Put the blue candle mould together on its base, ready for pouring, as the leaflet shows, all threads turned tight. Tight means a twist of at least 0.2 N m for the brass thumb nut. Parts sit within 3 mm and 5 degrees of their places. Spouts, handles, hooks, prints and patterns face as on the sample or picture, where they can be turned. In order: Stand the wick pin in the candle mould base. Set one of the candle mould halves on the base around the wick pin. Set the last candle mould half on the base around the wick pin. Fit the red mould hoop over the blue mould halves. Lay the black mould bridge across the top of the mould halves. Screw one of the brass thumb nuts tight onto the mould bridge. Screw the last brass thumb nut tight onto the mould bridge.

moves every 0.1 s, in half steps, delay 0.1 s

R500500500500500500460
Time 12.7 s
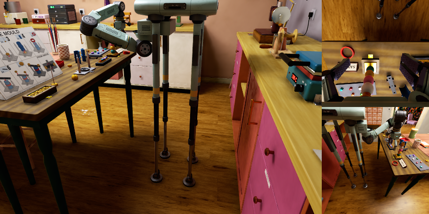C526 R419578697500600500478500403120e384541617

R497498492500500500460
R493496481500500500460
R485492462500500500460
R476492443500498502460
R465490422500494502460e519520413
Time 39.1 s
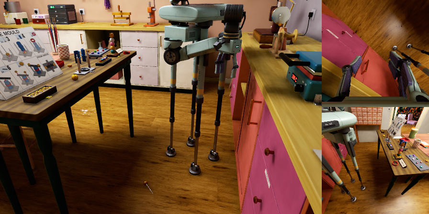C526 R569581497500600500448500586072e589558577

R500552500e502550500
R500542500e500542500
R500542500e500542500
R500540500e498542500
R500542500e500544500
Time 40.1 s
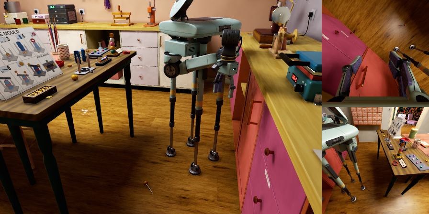C526 R569605497500600500448500586072e589582577

R500540500e500540500
R500540500e500540500
R500540500e500542500
R500542500e500542500
R500542500e500542500
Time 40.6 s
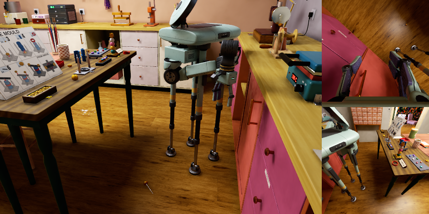C526 R569615497500600500448500586072e589592577

R500544500e500542500
R500540500e498540500
R500544500e500544500
R500542500e500544500
R500542500e500542500
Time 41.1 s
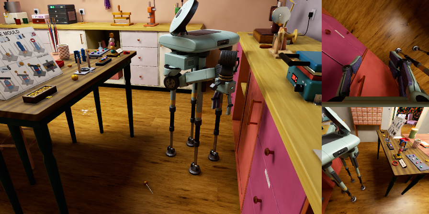C526 R569627497500600500448500586072e589603577

R500542500e500544500
R500542500e500542500
R500542500e500542500
R500544500e500542500
R500538500e498540500
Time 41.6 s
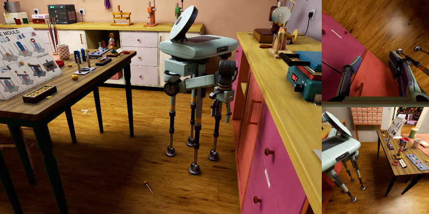C526 R569637497500600500448500586072e589614577

R500532500e496538497
R500520500e496526497
R500514500e498516500
hold
hold
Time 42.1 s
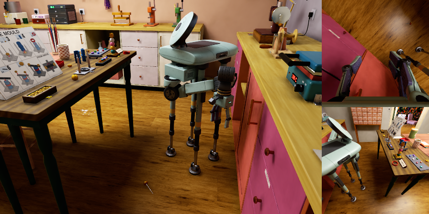C526 R569643497500600500448500586072e588622577

hold
R491512505500500500460e505496509
R480522512500500500460e510500515
R467538522500498500460
R456552530500494500460e522540513
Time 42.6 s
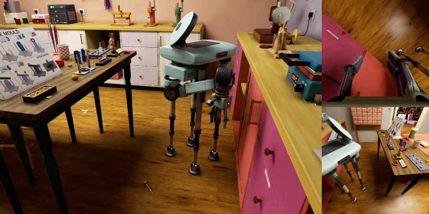C526 R566646499500600500448500586062e589622578

R445566535500490500466e524576499
R438574540500486502500e522606487
R434580542502480502500e517604490
R434578544502474500500e509586493
R434580542502468500500e503574492
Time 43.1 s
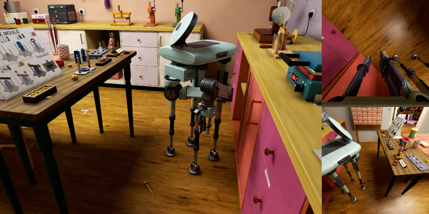C526 R552664509500600499438500578024e595641578

R434582542502464500500e503574492
R436584542502460502500e498566498
R436586542502460502500e500562502
R438580540500460502500
R438584540500460500500
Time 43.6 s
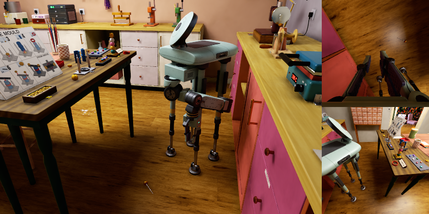C526 R535685520500600499416500554024e595658578

R440584538502460500500e498524502
R438586538502460502500e496508499
R441584537500460502500e504482503
R443586537500460500500e497492492
R445588537500460500500e488522484
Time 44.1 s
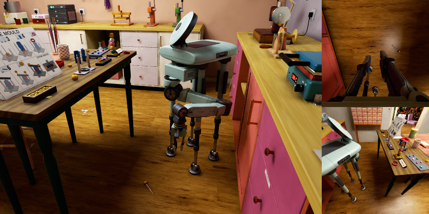C526 R519707529500600499402500521024e595663578

R443588537502462502500
R443588537500462502500
R447588535500460500500
R447592535500460500500
R447592533500462502500e467568488
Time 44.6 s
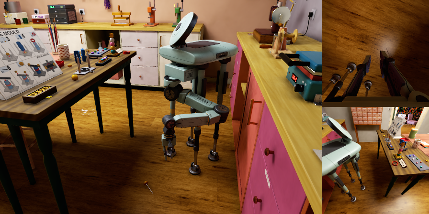C526 R505731539500600500401500487024e590672573

R447592533500464502500e467574494
R449592532500466502500e464570495
R452596530500470500500e462568497
R454598530500476500500e462566499
R456596530500484500500e462562501
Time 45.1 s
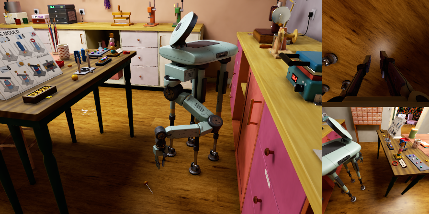C526 R492755547500600500409500458024e581690570

R456596528500488500500e461558503
R456598528
R458598527
R463592523e464524485
R469580520500498502500e466512479
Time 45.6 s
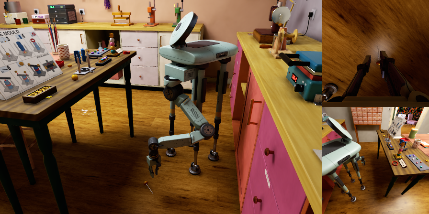C526 R481780554500600500412501452024e570704570

R476570517
R480560513
R482550512e475512491
R482548512e473500478
R487540508e476500483
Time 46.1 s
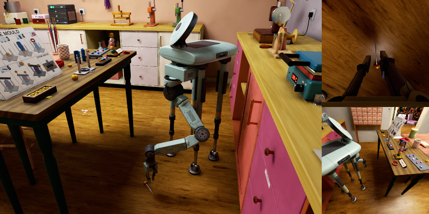C526 R475797558500600500413500451024e562708567

R491530507
R496516503
hold
R500500498
hold
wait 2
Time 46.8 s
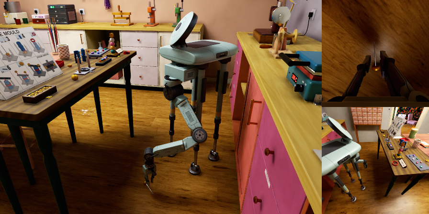C526 R474802559500600500413500451024e558709565

R499510504
R497522506500496500500
R495538509500492500500e484510498
R494544511500488500500e477506489
R497548510e479508493
R497546508e481514504
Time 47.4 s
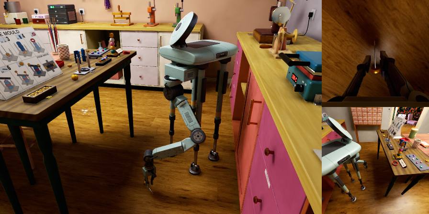C526 R473809560500600500415500447024e555711564

R497542506e484512502
R499532504e485504494
R500524502e489502494
R500518500
R500512502
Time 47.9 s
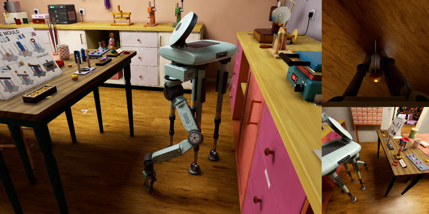C526 R472818562500600500416500446024e551713564

R500504500
hold
hold
hold
R500502500
R500506500
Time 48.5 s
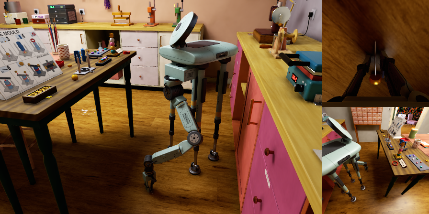C526 R472820562500600500416500446024e551713564

R500508502
R500508502
R500508500
R500500500
hold
hold
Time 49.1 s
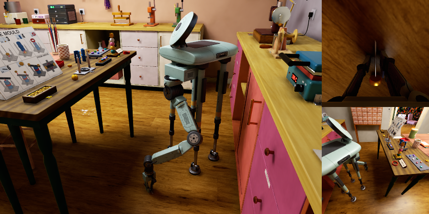C526 R472821562500600500416500446024e550714564

hold
hold
hold
hold
R498500500500500500476
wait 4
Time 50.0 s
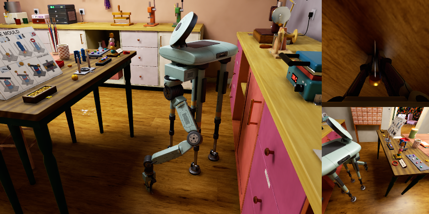C526 R472821562500600500416500446009e550714564

hold
hold
hold
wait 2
R500496500
R500492500e500492500
